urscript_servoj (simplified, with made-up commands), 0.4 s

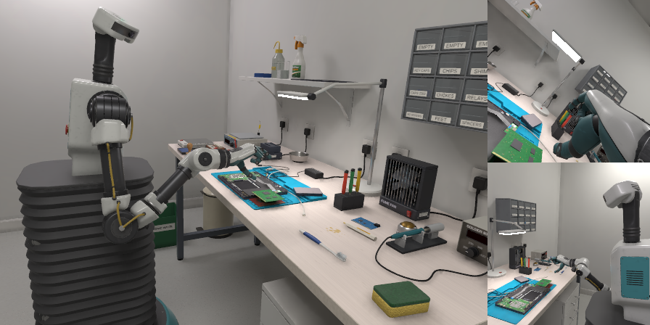R joints 2 17 136 0 -43 14, 513 -267 148, 77 -2 -63, 63 6 77, 50, tips 15 2 124, 16 92 126, 6 44 74, -10 41 66, -21 39 60. Torso joints 240. Camera -15 -1268 460, 41 88 -26, 91 -41 4
servoj([0.0420, 0.3026, 2.3710, 0.0004, -0.7480, 0.2386])
rq_move(121)
set_thumb([0.015, 0.002, 0.124])
set_index([0.016, 0.092, 0.126])
set_middle([0.006, 0.044, 0.074])
set_ring([-0.010, 0.041, 0.066])
set_little([-0.021, 0.039, 0.060])
set_torso([0.240])

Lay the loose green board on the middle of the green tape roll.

servoj([0.0452, 0.2988, 2.3657, 0.0019, -0.7468, 0.2346])
rq_move(122)
set_thumb([0.016, 0.003, 0.124])
